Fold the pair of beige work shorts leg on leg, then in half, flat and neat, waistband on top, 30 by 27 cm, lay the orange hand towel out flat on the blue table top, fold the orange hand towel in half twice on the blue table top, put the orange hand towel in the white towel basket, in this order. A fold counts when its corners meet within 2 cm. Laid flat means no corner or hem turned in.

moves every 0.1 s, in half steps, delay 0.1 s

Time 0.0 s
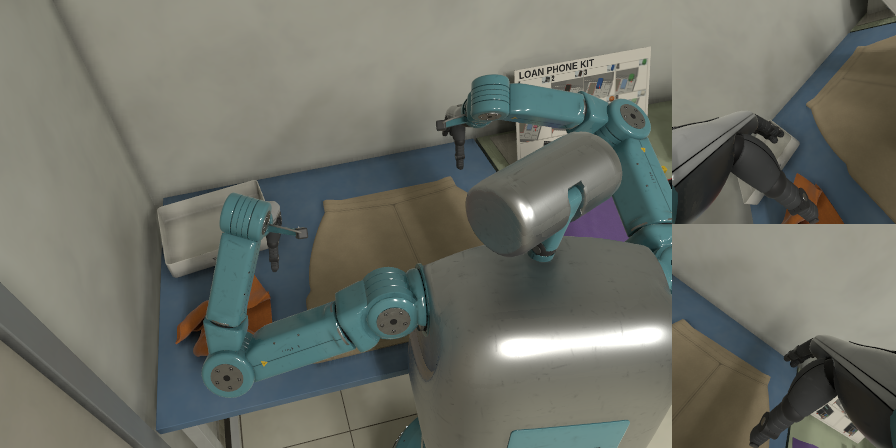C548 R557672460500600500494500600096t515488623i521606624m504606625e628647437 L458683404500600500506500400096t515512623i521394624m504394625e442695345

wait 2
L501502503500502500500
L505504504498506499500
L507506508499508497500e500504509
L508506510499512497500e500508513
L511508514500516496500e501510516
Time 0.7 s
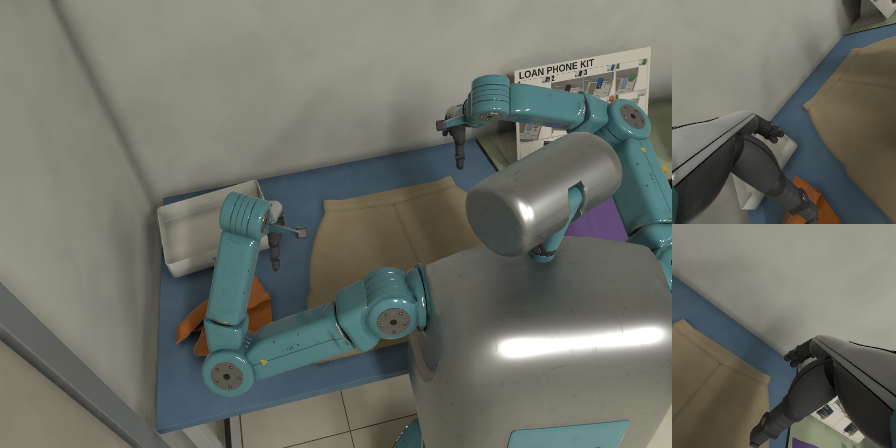C548 R557672460500600500494500600096t515488623i521606624m504606625e628647437 L459684405501600499502499400096t515512623i521394624m504394625e442695345

L517510516498520495500e501510518
L519514520498524495500e502512521
L522514523500526496500e503512523
L526514525501530494500e503514528
L530514527502534492500e504512530
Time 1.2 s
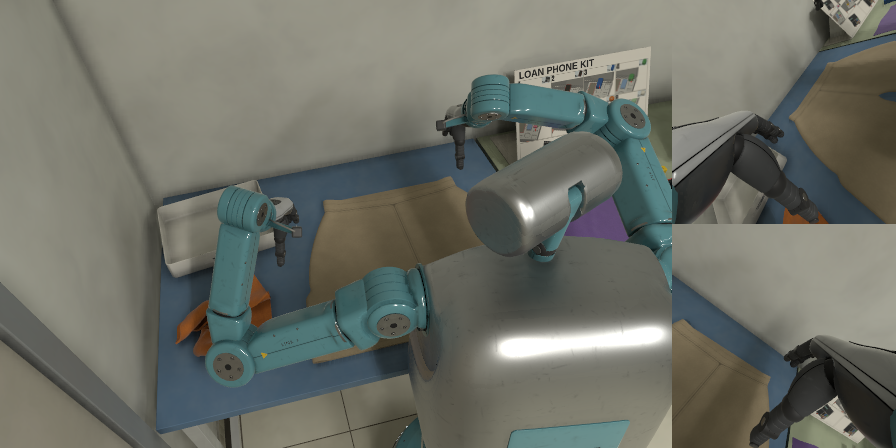C548 R557672460500600500494500600096t515488623i521606624m504606625e628647437 L464687410505600498481499402096t515512623i521394624m504394625e442698350

L533514528500536491500e503512532
L539512531501538494500e503510541
L542512533503542493500e504510544
L546512534503544493500e506508545
L548510535505544494500e507506547
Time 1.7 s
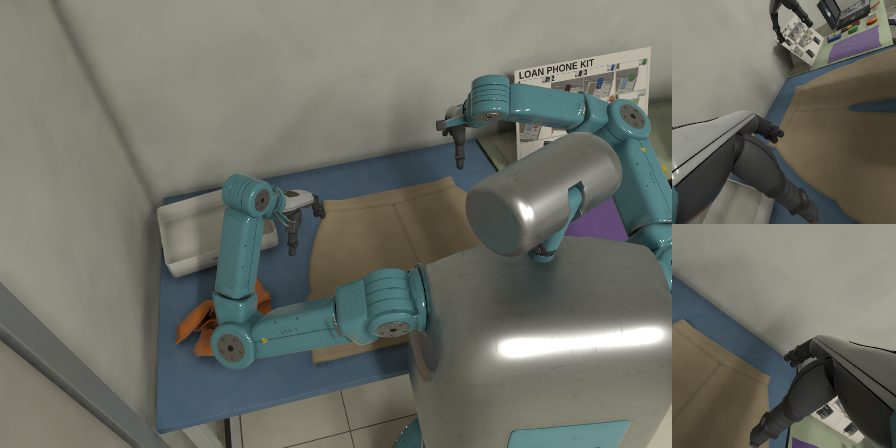C548 R557672460500600500494500600096t515488623i521606624m504606625e628647437 L475691419511599495445502417096t515512623i521394624m504394625e443701362

L552506535505546494500e506504549
L555506534506548492500e507500552
L557506533508548493500e509498553
L561504530507548494500
L561502530507548494500e511488553
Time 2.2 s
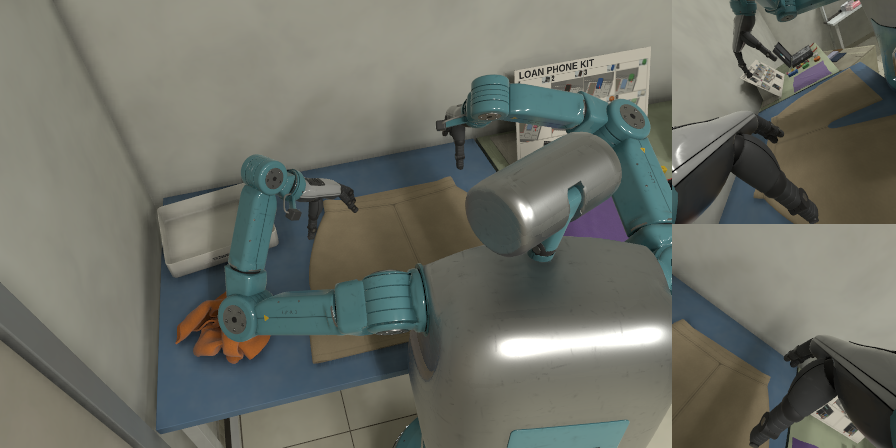C548 R557672460500600500494500600096t515488623i521606624m504606625e628647437 L490692428514599495415509448096t515512623i521394624m504394625e445700376

L560502528509546495500e512484552
L559504525508546497500e509480548
L558504522508544497500e511476549
L554504521507542499500e511472547
L553504518507540499500e510468544
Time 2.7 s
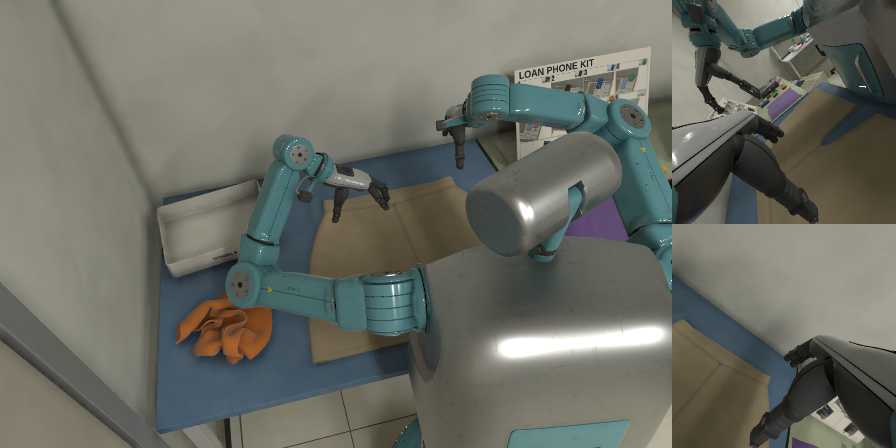C548 R557672460500600500494500600096t515488623i521606624m504606625e628647437 L506693434514599495402513488096t515512623i521394624m504394625e448694389

L547506517504536500500e508464541
L543506516504534500500e509462537
L538508513505532503500e509460533
L534508513505528503500e509460528
L526510514503524503500e508460526
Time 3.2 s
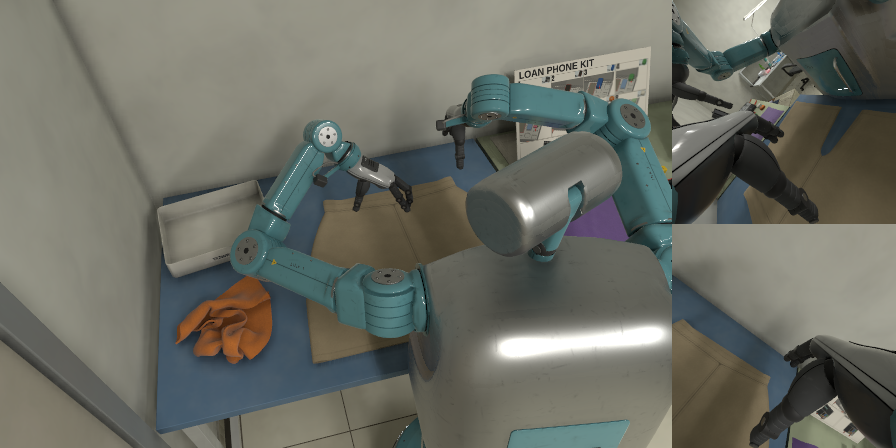C548 R557672460500600500494500600096t515488623i521606624m504606625e628647437 L516695438510599496402511519096t515512623i521394624m504394625e451684399

L523510513503522503500e507458523
L517512512505520504500e507460519
L512510512505516504500e507462514
L508510512503514503500e506462511
L503510512502512505500e505464509
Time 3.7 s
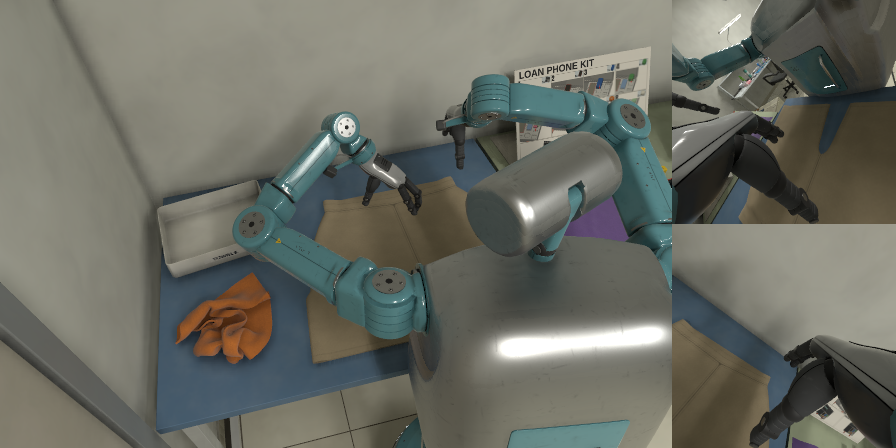C548 R557672460500600500494500600096t515488623i521606624m504606625e628647437 L521698441506600497407507536096t515512623i521394624m504394625e453673404

L499510511504510506500e507468510
L498508510505508504500e506470507
L498506510503506503500e503472503
L496506509503504503500e505474504
L495506506503504503500e502482501
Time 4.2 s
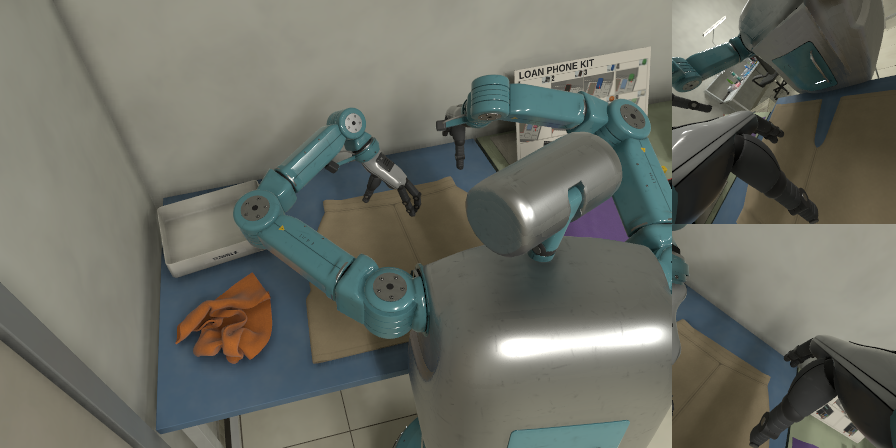C548 R557672460500600500494500600096t515488623i521606624m504606625e628647437 L520700444502600499409502542096t515512623i521394624m504394625e454666406

L496502505e502484501
L497502505501502503500e502488501
L498502504e502492501
hold
hold
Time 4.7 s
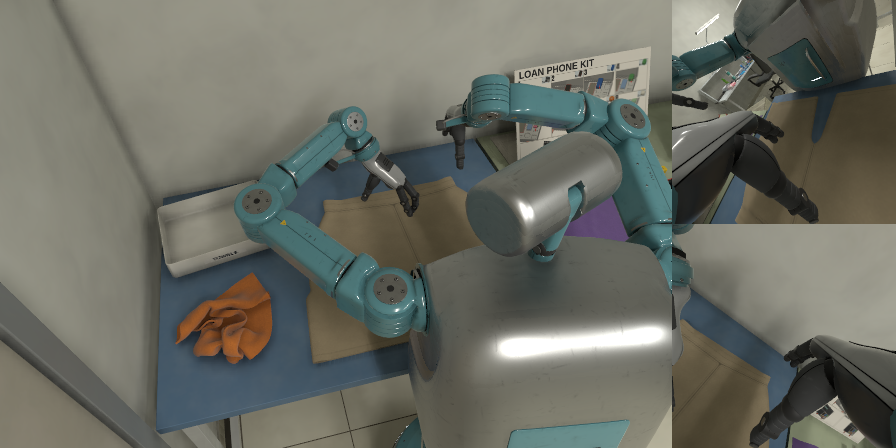C548 R557672460500600500494500600096t515488623i521606624m504606625e628647437 L519701445500600500410500544096t515512623i521394624m504394625e454663406

hold
hold
B499501505
B498501515
B496502526
B494503535
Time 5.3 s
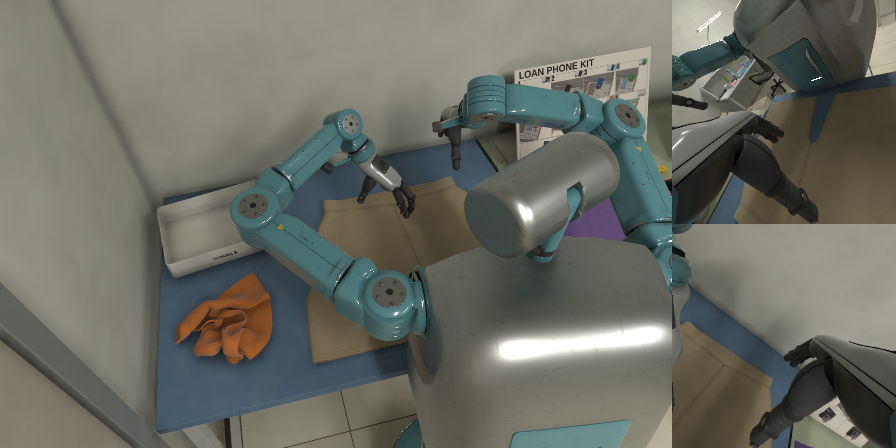C548 R552672458500600500489500599096t515488623i521606624m504606625e623647439 L514701442500600500408500540096t515512623i521394624m504394625e451663400

B493505544
B492505553
B491506561
B489506567
B488506572
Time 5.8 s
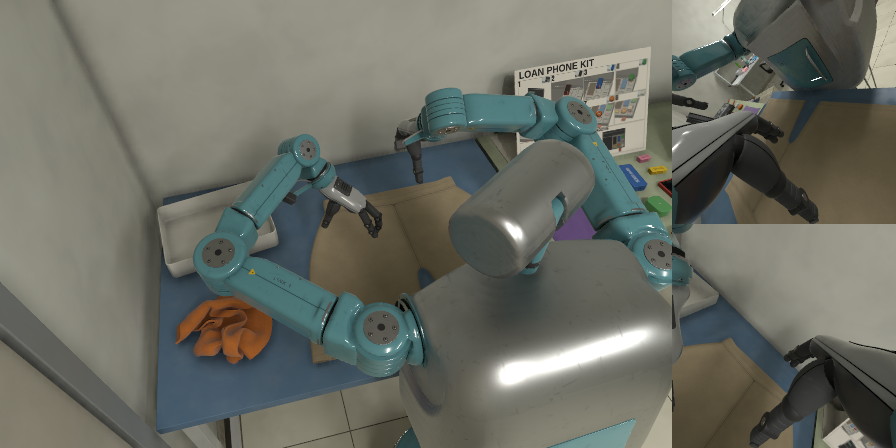C548 R524672446500600500469500595096t515488623i521606624m504606625e599647442 L491701422500600500402500520096t515512623i521394624m504394625e438663368

B488507576
B488507578
B488507578
B487507578
B488507577
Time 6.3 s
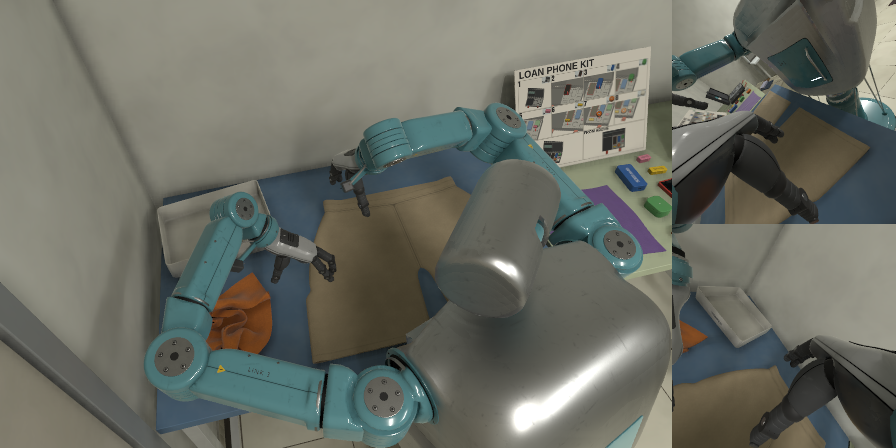C548 R491672419500600500443500582096t515488623i521606624m504606625e564647437 L467701387500600500400500490096t515512623i521394624m504394625e432663319

B488507573
B489506568
B490505562
B492505555
L499500502 B493505547
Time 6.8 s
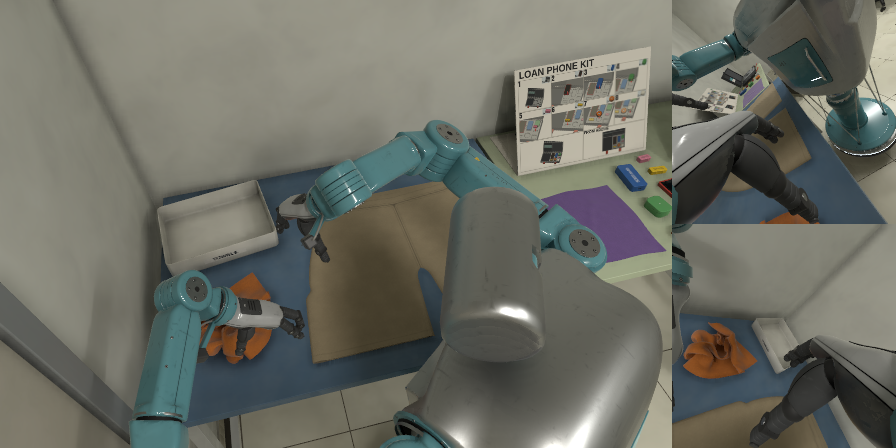C548 R471672390500600500424500565096t515488623i521606624m504606625e536647425 L455700352500600500406500466096t515512623i521394624m504394625e438663278

B494504538
B496502528
B497501518
hold
L500500500
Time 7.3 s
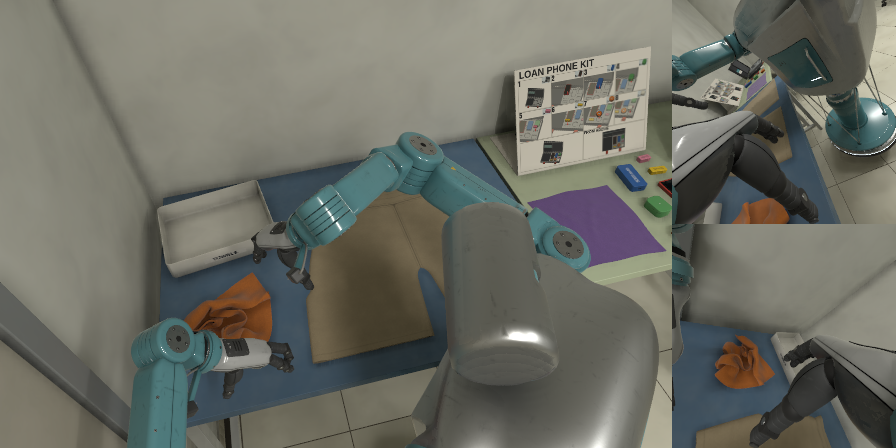C548 R465672378500600500418500557096t515488623i521606624m504606625e527647419 L453701339500600500410500457096t515512623i521394624m504394625e443663264

hold
hold
hold
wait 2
R497500503495504502500
R493498506491512505500
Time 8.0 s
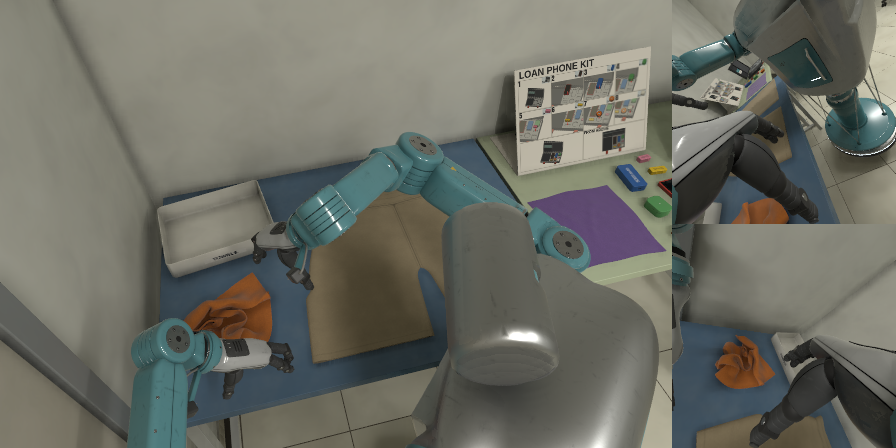C548 R465672378500600500418500558096t515488623i521606624m504606625e527647420 L453701339500600500410500457096t515512623i521394624m504394625e443663264

R491496509487518505500
R489496510481522507500
R484494515476528509500
R480494519471536511500
R478492525466542513500e509508515
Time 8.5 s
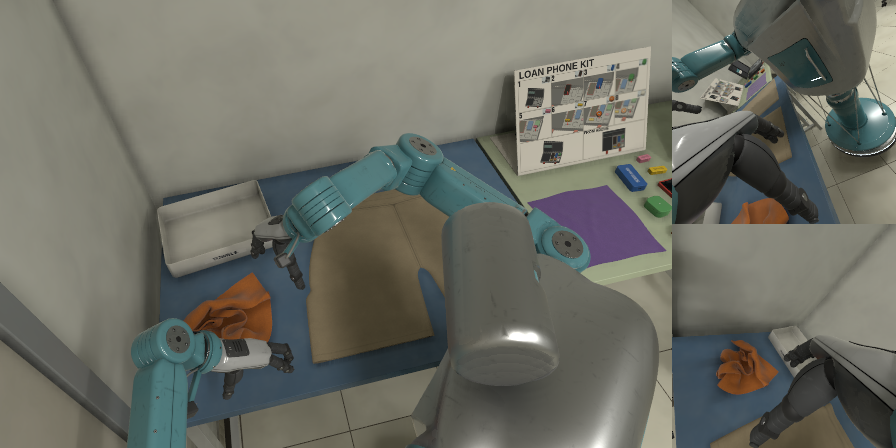C548 R462671380493599486429505570096t515488623i521606624m504606625e528649421 L453701339500600500410500457096t515512623i521394624m504394625e443663264

R476492529463548514500
R474490537460554515500
R474492543456558515500
R472492551451564515500
R471492559449570516500e511514518
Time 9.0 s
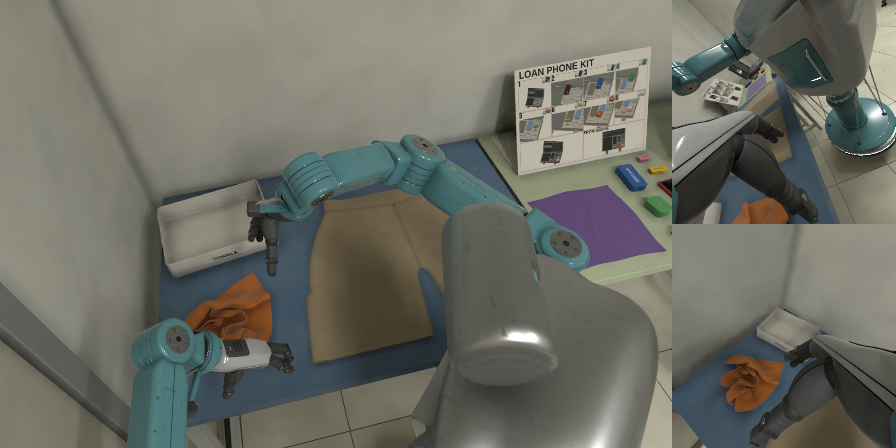C548 R454668389466585460469531590096t515488623i521606624m504606625e530654426 L453700339500600500410500457096t515512623i521394624m504394625e443663264

R474496567447576515500
R477498575443580514500
R480504586442584511500
R484508592440586510500
R492512595439590509500e519520522
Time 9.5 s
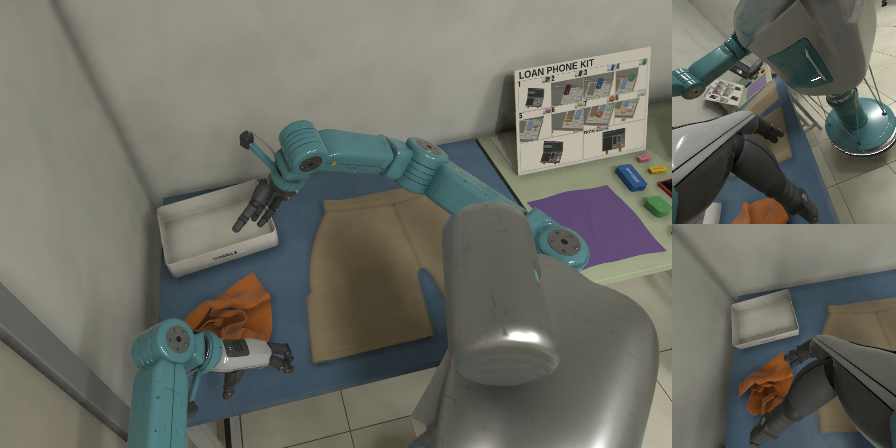C548 R446666409427557463523572566096t515488623i521606624m504606625e533659431 L453701339500600500410500457096t515512623i521394624m504394625e443663264

R498520600438594507500e520520523
R503524603438596505500e519522520
R512534603437596502500e519526520
R520536600437596502500
R527542598438596500500
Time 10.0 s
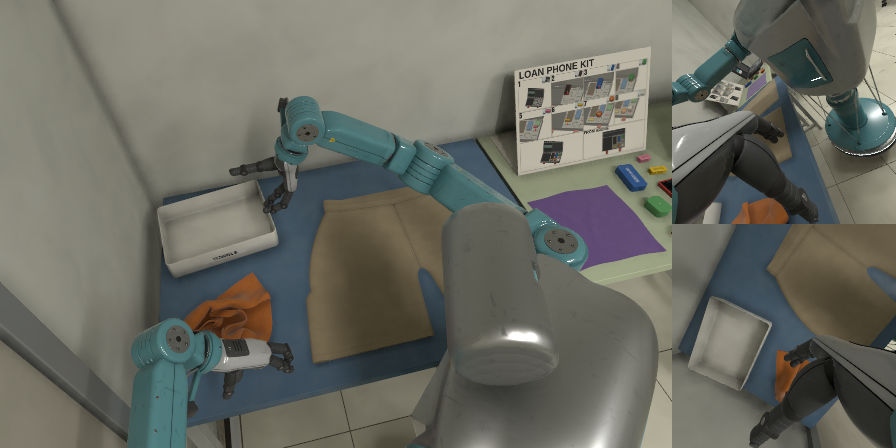C548 R446671434410543503543590494096t515488623i521606624m504606625e537664435 L452701339500600500410500457096t515512623i521394624m504394625e443663264

R532546594437596498500
R537550587438596496500
R541552578438594496500
R543552570441590495500
R545552565443586494500
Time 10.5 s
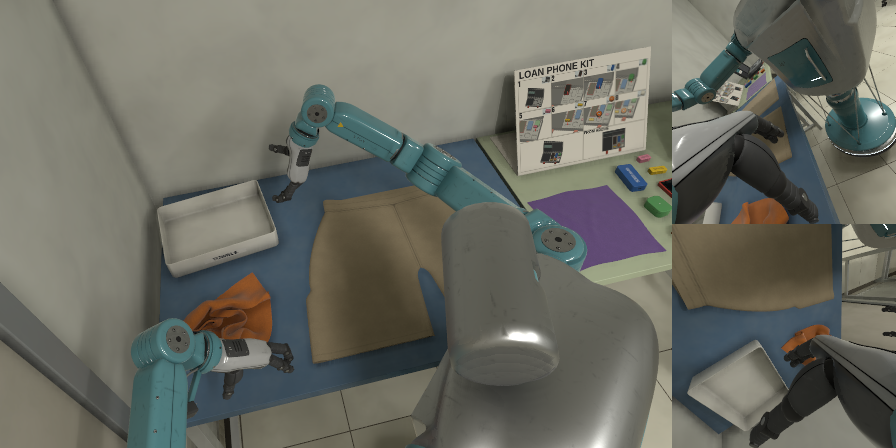C548 R457686461438562548498559420096t515488623i521606624m504606625e544672440 L453701339500600500410500457096t515512623i521394624m504394625e443663264

R544550558445584495500
R545546551446580493500
R541544545448576494500
R539540540452570494500
R535538534457566493500
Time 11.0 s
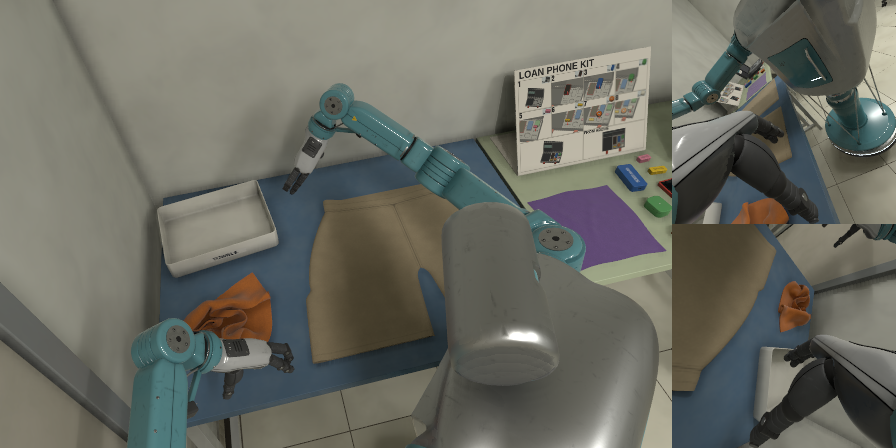C548 R470699475477588541439520423096t515488623i521606624m504606625e550676443 L453701339500600500410500457096t515512623i521394624m504394625e443663264

R532532530459560494500
R530530527463554494500
R527526523467548496500
R522522519471542496500
R519518515476534495500
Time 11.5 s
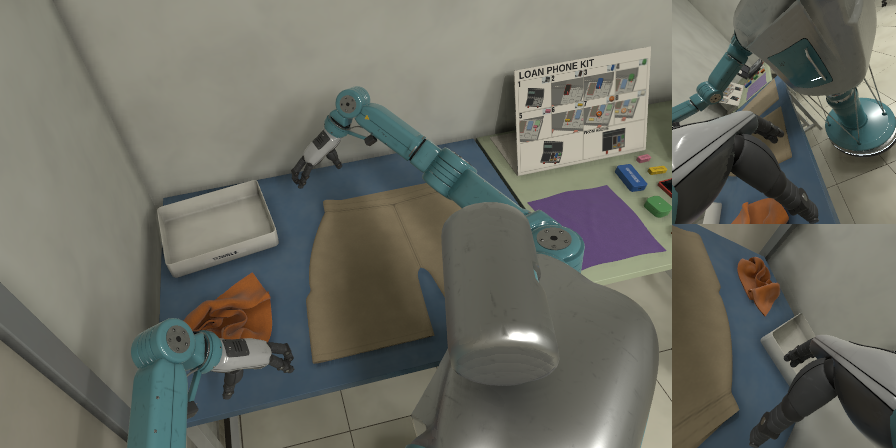C548 R479707481496599514409503459096t515488623i521606624m504606625e554679445 L453701339500600500410500457096t515512623i521394624m504394625e443663264

R514514513481528498500
R511510509486522498500
R507508508490514498500
R505504504
R502500501500502500500
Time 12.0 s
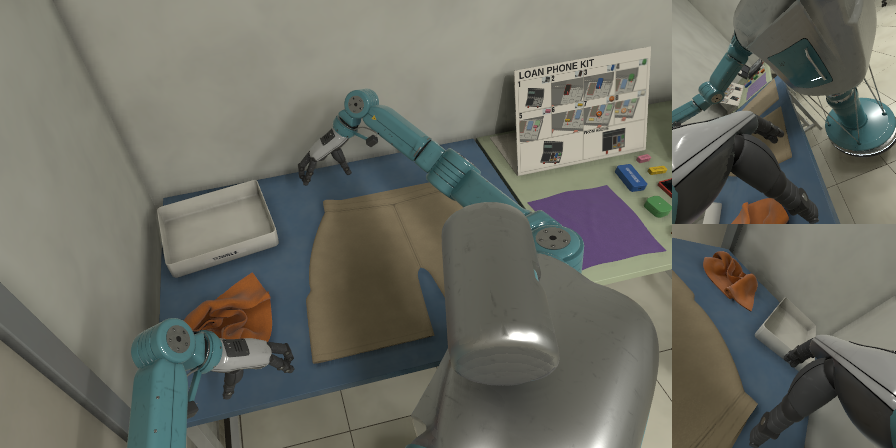C548 R482710483500600501403500477096t515488623i521606624m504606625e555680446 L453700339500600500410500457096t515512623i521394624m504394625e443663264

R500500500
R500500500500500500500
hold
Rt500501500i500499500m500499500 Lt500499500i500501500m500501500
Rt500506501i500494501m500493500 L508500510500502500500t500494501i500506501m500507500
R500502500t500512501i500489501m500488500 L519502526t500489501i500511501m500512500
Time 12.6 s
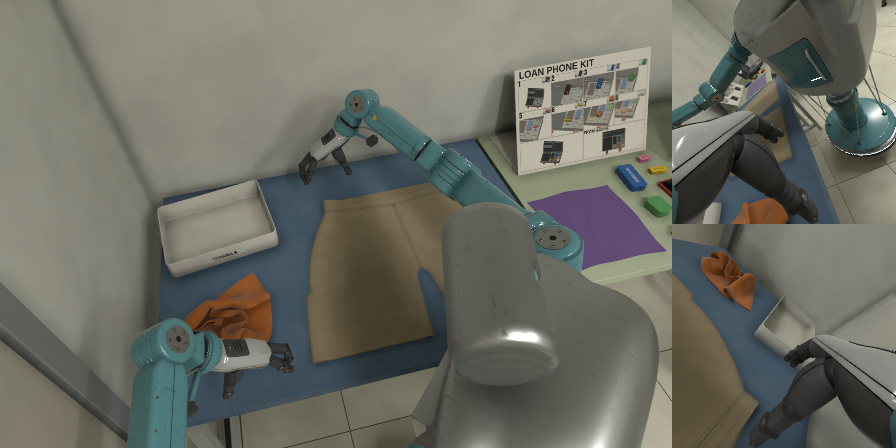C548 R482710483500600500402500478096t515489623i521604625m504606625e556680446 L453701339500600500410500457096t515511623i521396625m504395625e443663265

Rt500515501i500486501m500488500 L527504541500504500500t500485501i500514501m500512500
R500504500t500513500i500488500m500488500 L533508548500506500500t500487500i500512500m500512500
R498506499t500512500i500489500m500488500 L538512552500508500500t500488500i500511500m500512500
R497510501t500506500i500491500m500489500 L539518555500508500500t500498500i500504500m500508500e496500556
R499512502t500506500i500496500m500495500 L538522557500508500500t500487500i500507500e498502556
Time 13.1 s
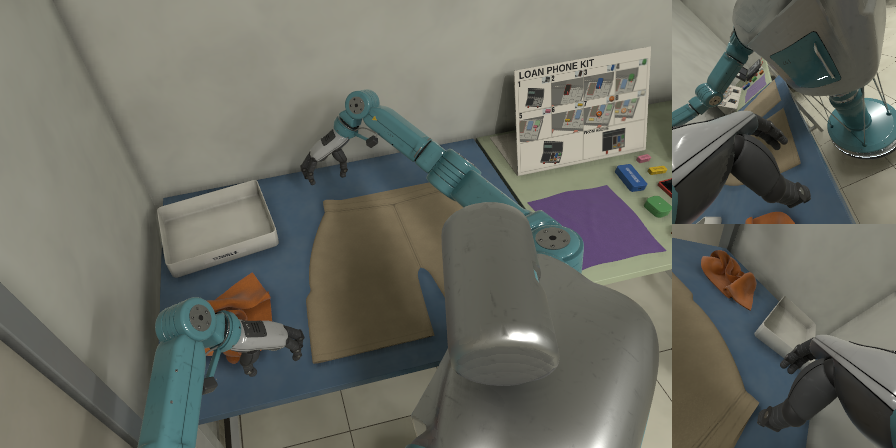C548 R482711483500600500402500478061t515509624i521585626m504586625e555681446 L461703351500600500407500462062t515492624i521415626m504414625e441664277

R499516502t500501500m500499500 L538526557500508500500t500497500i500502500m500502500e501506555
R500518500t500512499i500493499m500497499 L536534552501508498500t500497500i500504500m500504500e503514556
R498520499499500502500t500502500i500498500m500498500 L533536548503510499500t500490499i500508499m500506499e504516553
R497522501t500499500 L528540544502510501500t500501500i500501500m500501500
R497526501t500496500 L524542539502508501500t500502500m500500501
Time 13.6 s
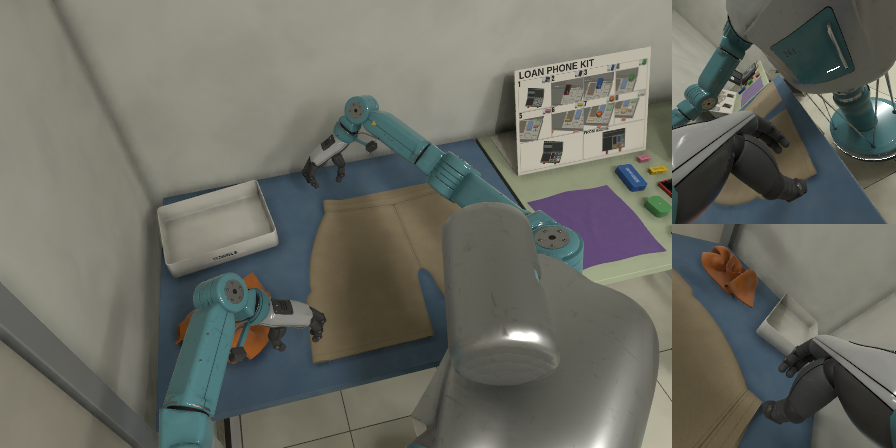C548 R482716483500600500402500478048t515516624i521579625m504581625e556683445 L470711365500600500405500470045t515482624i521423625m504421625e442667292

R497526501 L520542533500508500500i500497500m500499500
R498526499 L518542528500508500500
R497530501 L513544524500506500500
R499536502 L510546518502504501500
R497536501 L507546514502504501500e506518516
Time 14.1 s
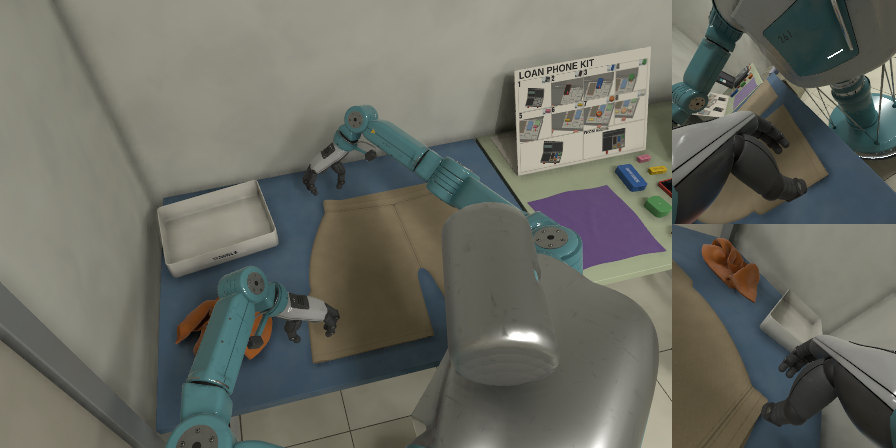C548 R481724484500600500402500478052t515513624i521580626m504581625e555686444 L475722372500600499403500476052t515487624i521420625m504420625e444673301

R498532499 L504540511
R498522499 L502528505500502500500
hold
hold
hold
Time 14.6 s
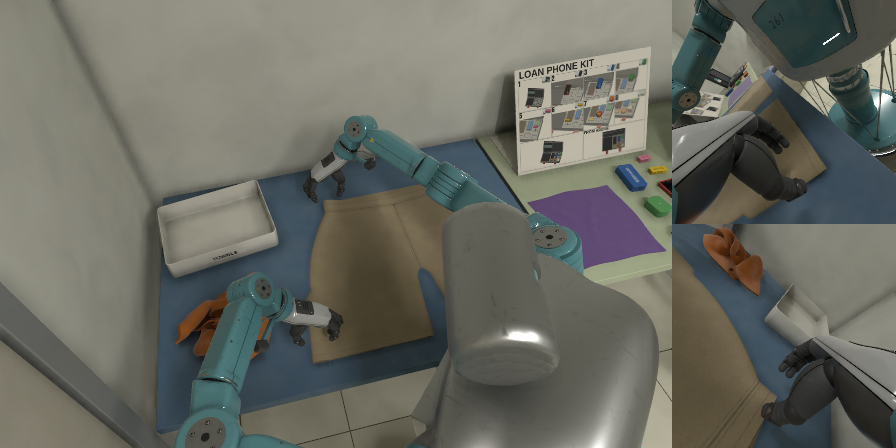C548 R481729484499600500402499478052t515513624i521580626m504581625e555688444 L476729374500600500402500478052t515487624i521420625m504420625e445676302

hold
R502506501 L500504500
R502510501 L500510500
R503514499 L500516500
R503518499 L500518500
R503520499 L501520498
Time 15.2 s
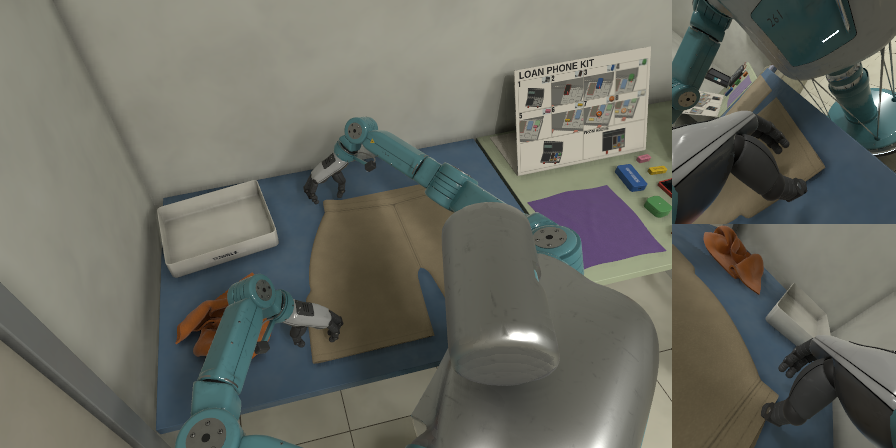C548 R481731483500600500402500478052t515513624i521580626m504581625e555689444 L476732374500600500402500478052t515487624i521420625m504420625e445677302

R503522499 L501520498
R503522499 L499522497
R503522499 L498522499
R502520501 L500520500
R502518501 L500518500
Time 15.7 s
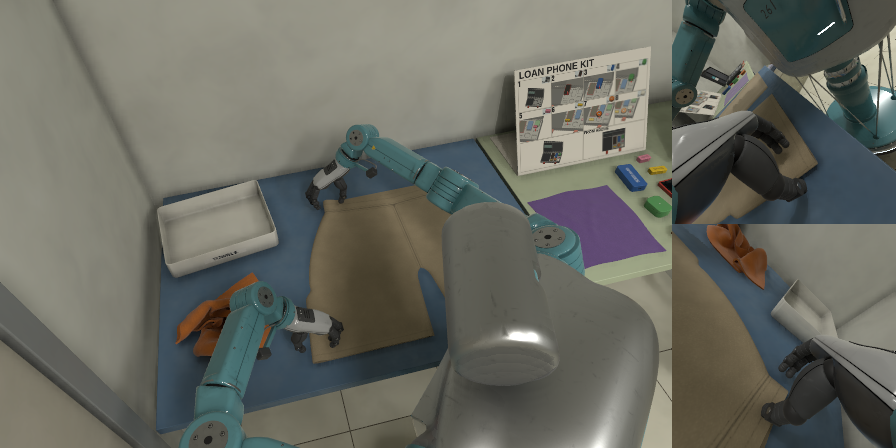C548 R482737483500600500402499478052t515513624i521580626m504581625e556691443 L475737374500600500402500478052t515487624i521420625m504420625e446680302

R503516499 L500516500
R503512499 L500512500
R502508501 L500506500
Lm500500501
hold
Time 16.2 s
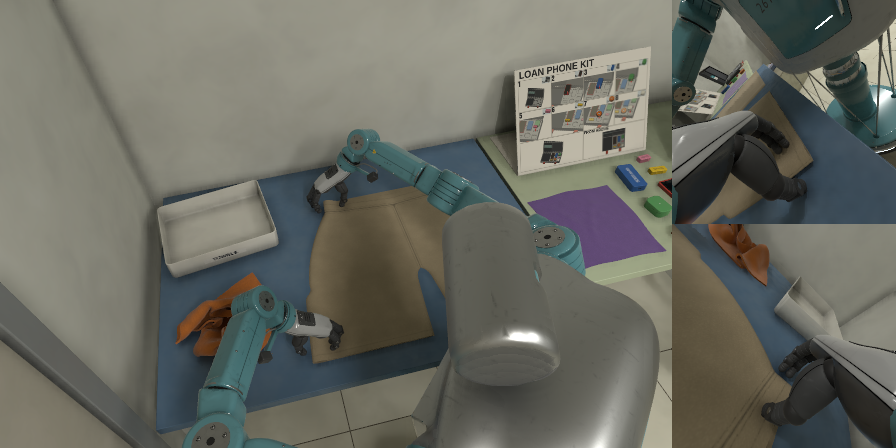C548 R482740483499600500402499478051t515514624i521580626m504581625e556692443 L476740374500600500402500478051t515487624i521420625m504420625e446682302

hold
R502506501t500505501i500495500m500495500 L502506501t500495500i500505500m500505500
R505506503 L504506500
R508506502t500505500i500495500m500495500 L504504500t500495500i500505500m500505500
R506506501t500505500i500494500m500495500 L504504502t500496500i500504500m500505500
R506506501t500504500i500494500m500495500 L504504502t500496500i500504500
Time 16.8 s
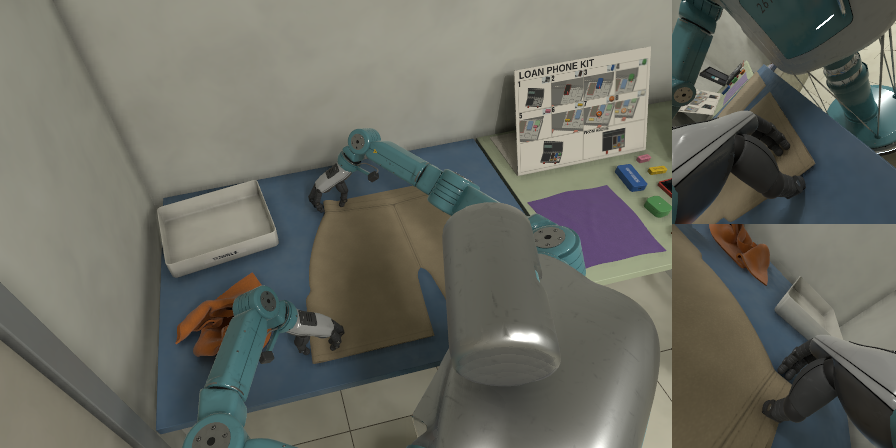C548 R483739484500600500402500478042t515518624i521575626m504575625e557693443 L477740374501600501402501478042t515482625i521425625m504425625e446682303

R505506503t500504500i500494500m500495500 L504504502t500496500i500504500m500504500e500492504
R505506503t500505500i500494500m500495500 L504504500t500496500i500504500m500504500
R505506503t500505500i500494500m500495500 L504504500t500495500m500504501
R507506503t500505500i500494500m500495500 L504504500t500495500i500504501m500504501
R507506503t500505500i500493500m500495500 L504504502t500495499m500505500
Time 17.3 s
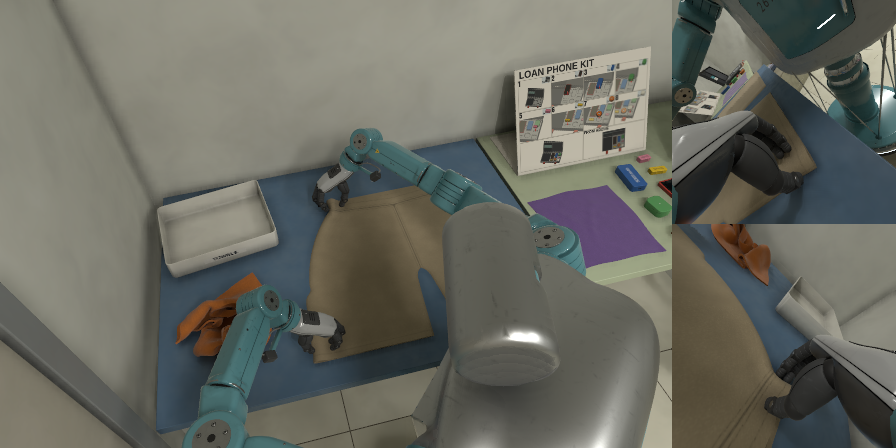C548 R484739484500600500402500478030t515522625i521566626m504568625e558693443 L478740374500600501402500478031t516477625i521430625m504430625e446681303

R506506501t500505500i500493500m500495500 L504506502t500495500i500504500m500505500
R506506501t500505500i500493499m500495500 L504506500t500496500i500506500m500506500
R505506503t500506500i500492499m500495500 L504506500t499497500i500506500m500505500
R505506503t500506500i500493500m500495500 L503506499t500496500i500505500m500505500
R505506503t500506500i500494500m500495500 L503506499t500495500i500506500m500506500
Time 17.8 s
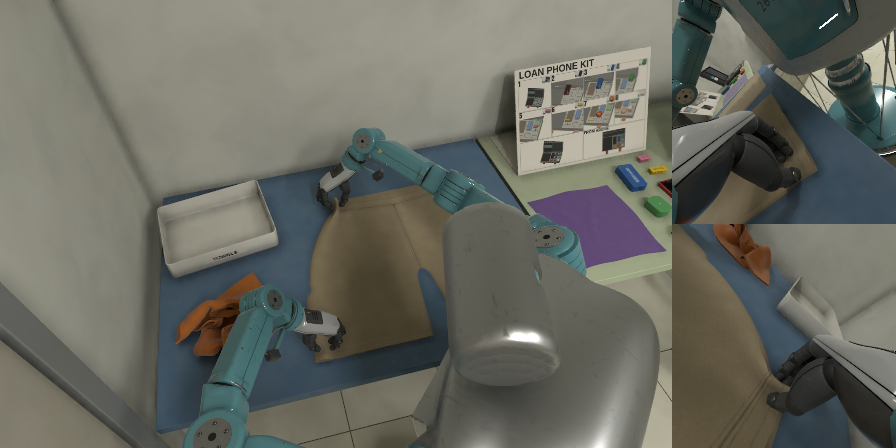C548 R486739484499600500402500478013t515529625i521556626m504560626e560694444 L480739375500600501402500478017t515470624i521438626m504438626e446681304

R505506503t500507500i500493499m500494500 L504506500t500495500i500506500m500506500
R507506503t500507500i500492498m500494500 L504506502t500494500i500506500m500506500
R508508502t500508499m500494499 L502506501t500494499i500507499m500506499
Rt500504499i499496499m500494499 L500506500t500494499i500507499m500506499
Rt500505499i499496499 Lt500494500i500507499m500506500
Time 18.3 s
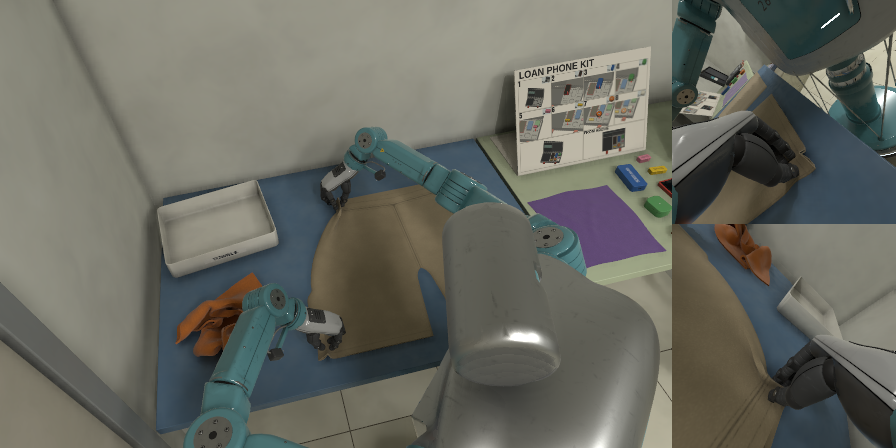C548 R487739484499600500402499478003t515534626i522552626m504553626e562694444 L481739375500600501402500478004t515465625i521445626m504446626e446681304

Rt502520494i498487495m500494497 Lt501499500i500502500m500506500
Rt504534486i497478490m501490494 Lt501496499i500503499m500504499
Rt506543477i496471484m501486491 Lt502481494i499514495m501507497
Lt504466486i498521490m501510494
Lt506457478i497526486m501513492
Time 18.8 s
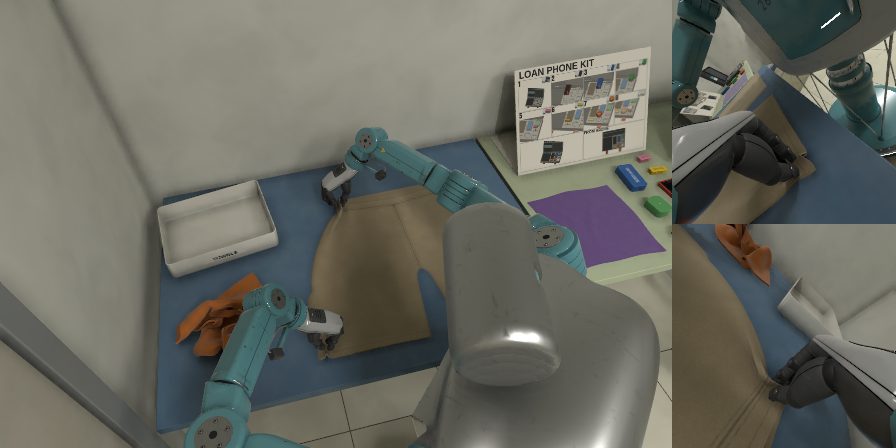C548 R488739484499600500402499478001t515535625i522551626m505551626e562694444 L481739375500600501402500478000t515465625i522450625m504451626e446681304

Rm500486492
Rt505541478
Li497527485
hold
R502504501 L501504498
R502500501 L501496498
R502494501 L503486499
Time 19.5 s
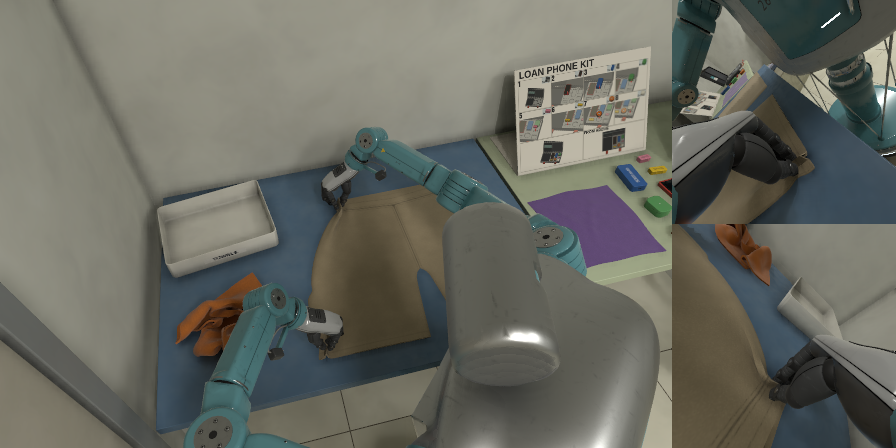C548 R488739484499600500402499478001t515536625i522551626m505552626e562694444 L481739375500600501402500478000t515463625i521449626m505450626e446681304

R504486502 L504476500
R504480500 L505470503
R504478500 L505468503
R506480501 L508466502499500502500
R505480503499500502500 L510464502498500504500
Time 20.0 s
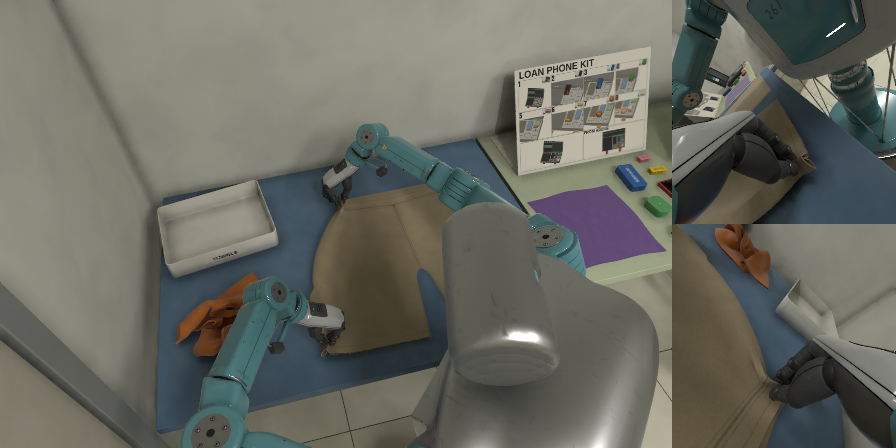C548 R489735484500600500402500478000t515536625i522551626m505552626e564693445 L482732376500600500402500478000t515463625i521449626m505451626e446677304

R505480503 L512464503498500504500e500470509
R506480501498500504500 L512466503498500504500
R506482501 L510468502
R507484503 L510470502499500502500
R504486502501500503500 L511474501499500502500
